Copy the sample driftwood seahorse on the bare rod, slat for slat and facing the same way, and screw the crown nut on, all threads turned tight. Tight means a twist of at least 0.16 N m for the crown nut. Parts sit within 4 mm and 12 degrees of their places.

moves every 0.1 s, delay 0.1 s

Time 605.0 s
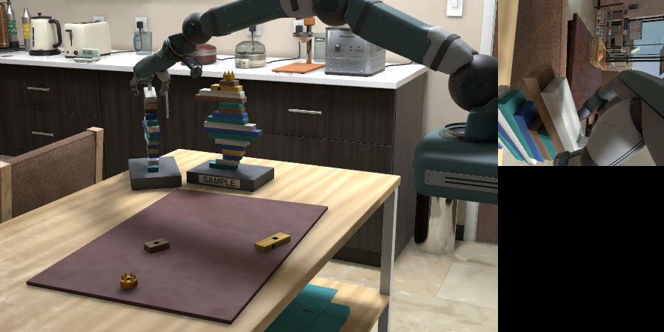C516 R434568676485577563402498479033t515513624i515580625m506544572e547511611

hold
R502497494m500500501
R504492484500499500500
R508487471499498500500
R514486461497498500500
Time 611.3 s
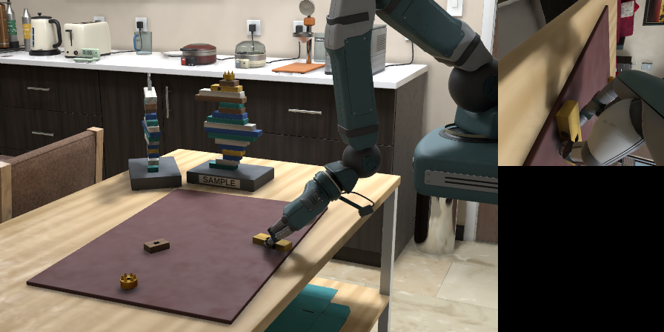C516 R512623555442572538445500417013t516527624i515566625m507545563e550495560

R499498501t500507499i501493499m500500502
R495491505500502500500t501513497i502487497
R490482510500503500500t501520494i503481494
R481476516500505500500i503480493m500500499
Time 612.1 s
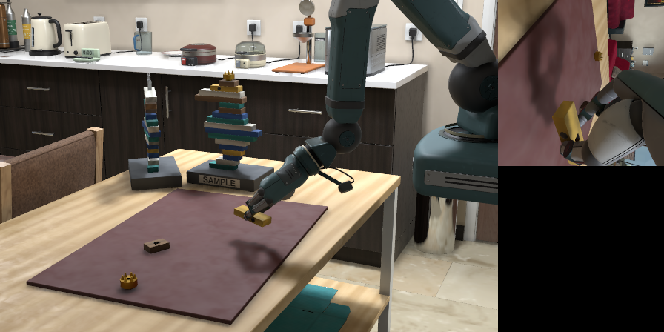C516 R500611565447572544436500423012t515528624i515565625m507545564e560483568

R462471537500509500500
R462471538500509500500
R463471539500508501500
R464471540501508501500
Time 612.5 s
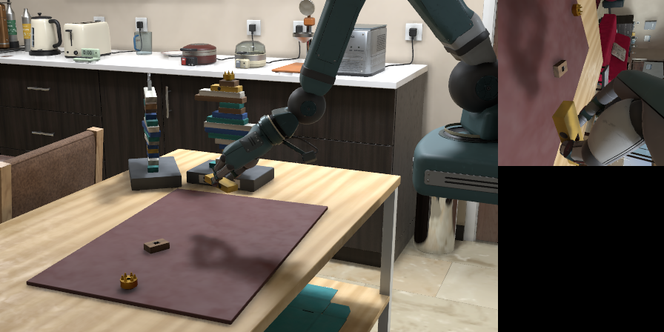C516 R483598581454573551426500433012t515528624i515565625m507545563e567478576

R464472540501507500500
R465471540500507500500
R466472541500507500500
R467471542500507500500
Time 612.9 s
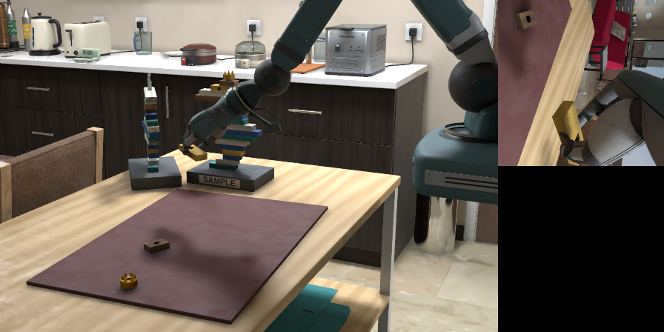C516 R467585598460572556419500442012t515528624i515565625m507545563e568478581

R468471543500506501500
R469471543501506501500
R470471544500506501500
R472471544500506500500
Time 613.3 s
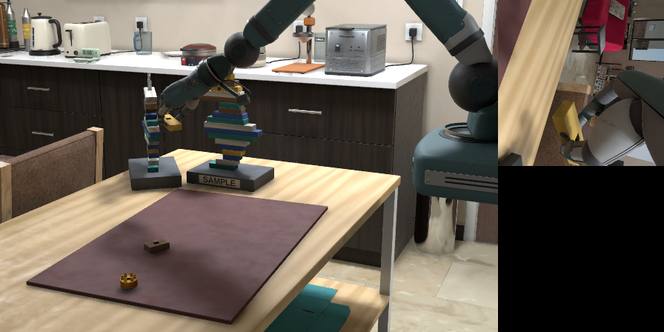C516 R451571619466572560413500451012t515528624i515565625m507545563e564481588

R474470545500506500500
R477470547501506501500
R478471548501506501500
R481471549500506500500
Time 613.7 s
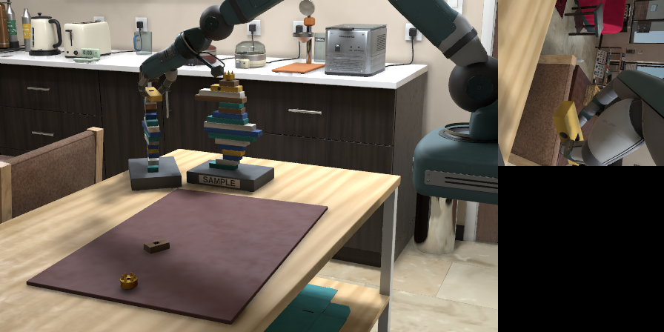C516 R442560636471572563409500458012t515528624i515565625m507545563e560486593

R484471551500506500500
R488473552501506501500
R492477553501506501500
R497488549500506501500
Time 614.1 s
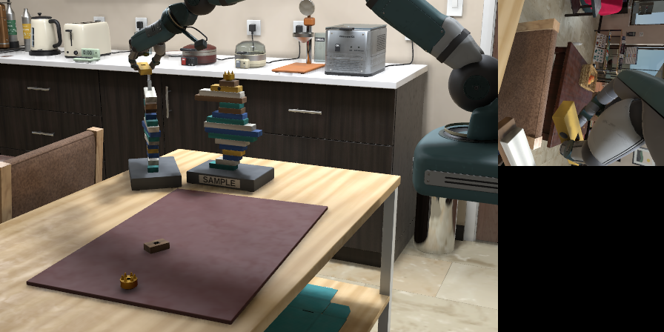C516 R434547658477573565406500467012t515528624i515565625m507545563e553495602

R501501543500506501500
R503512529
R502518514501501501500
R501513505
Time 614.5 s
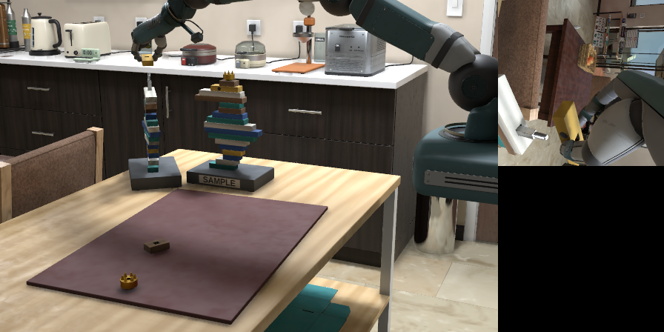C516 R434547675483573566403500475012t515528624i515565625m507545563e549506610

hold
R501500500500500500500
hold
hold
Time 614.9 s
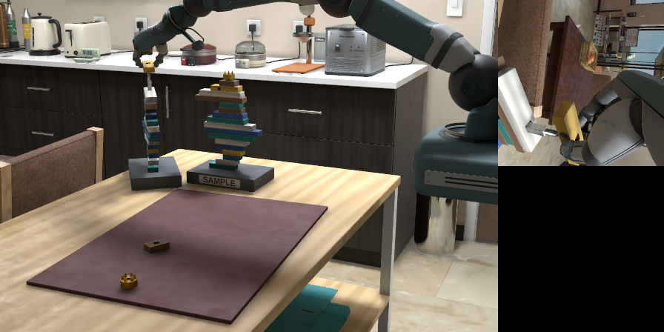C516 R434550677482572567403500475012t515528624i515565625m507545563e549506610

hold
R499502500496502498500
R499503500492504497500
R499504500494504498500
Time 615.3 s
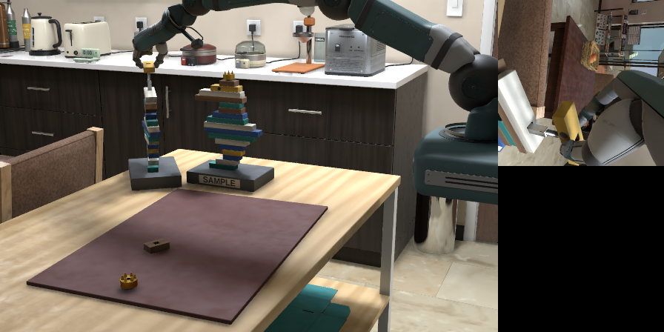C516 R434551676486576563402501478012t515528624i515565625m507545563e547510611

R500504500
R501506499
R500509500500500500500
R500512500
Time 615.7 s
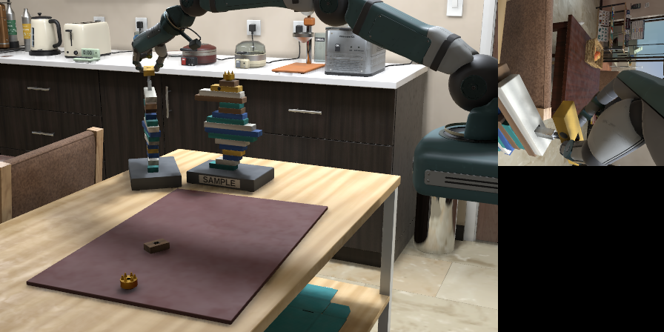C516 R434553676487578562402501479012t515528624i515565625m507545563e547511611

R500514500
R500513500
R500512500
R500508500
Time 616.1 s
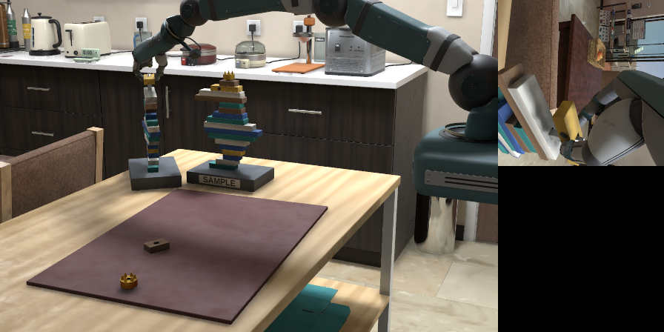C516 R434560676488578562402501479012t515528624i515565625m507545563e547511612

hold
hold
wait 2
R500505500
R500511500
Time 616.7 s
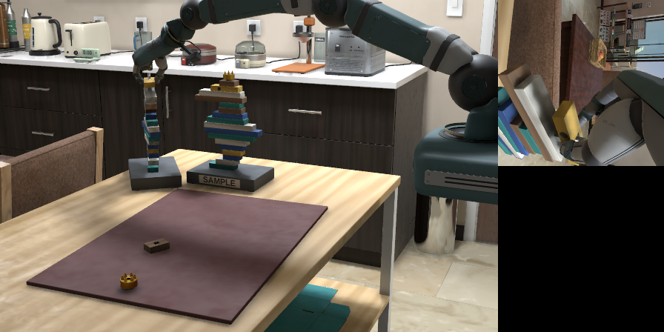C516 R434561676487578562402501479012t515528624i515565625m507545563e546512612

R500511500
R500507500
hold
hold
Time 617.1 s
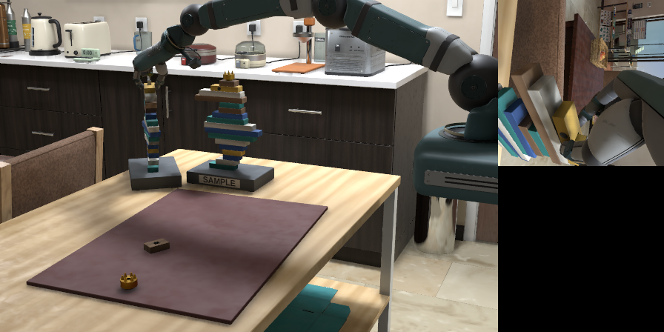C516 R434564676487578562402501479012t515528624i515565625m507545563e546512612

Rt502516496i503484495
R500501500t501505499i501495499
Rt500499500i500501500
Rt500497500i500503500
Rt500495500i500505500
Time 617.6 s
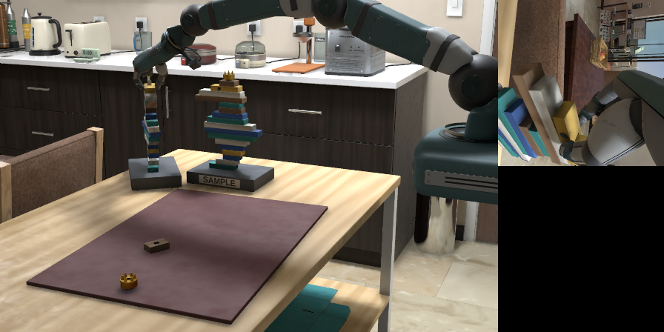C516 R434564676487578562402501479014t515526625i515566625m507545563e546512612

Rt500490500i500511500m500499505
Rt500492500i500509500m500498507
Rt500496500i500505500m500498508
Rm499500506
